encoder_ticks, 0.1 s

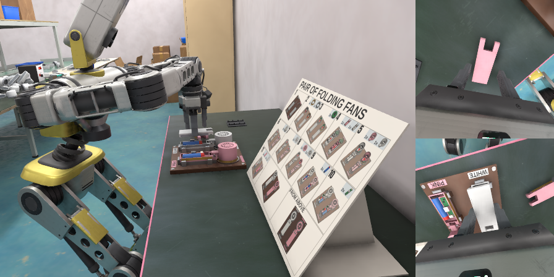R joints 98 -3 -87 90 -82 93 72, 346 99 831, 0 0 -100, -37 93 0, 40. L joints 97 80 -92 139 94 -92 11, 287 274 793, 0 0 -100, -74 -67 0, 59. Torso joints 227. Base. Camera 707 -847 1155, -30 89 -33, 95 30 -5
3160,2018,1063,3077,1111,3107,2867,40,3147,2956,1005,3628,3123,1000,2178,59,227,0,0,2048

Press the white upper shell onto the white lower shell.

3159,2018,1063,3075,1111,3107,2866,32,3147,2956,1005,3628,3123,1000,2178,59,227,0,0,2048
